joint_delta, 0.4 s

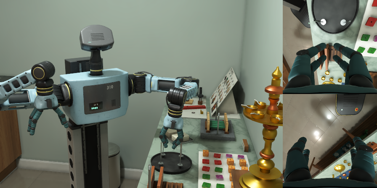R joints 131 84 -95 125 -64 116 137, 320 -328 295, 0 0 -100, 0 100 0, 112, tips 19 -66 131, 19 66 131, -19 66 131, -19 -66 131. L joints 91 41 -82 97 -82 97 105, 474 148 166, -8 -7 -99, 65 75 -11, 17, tips 19 17 131, 19 -17 131, -19 -17 131, -19 17 131. Torso joints 648. Base. Camera 1492 -631 776, -81 50 -29, 53 85 0

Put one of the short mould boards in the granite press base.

R500501500500501500500500 L464315472305453442480499t500500500i500501500m500500500r500500500 B500500500
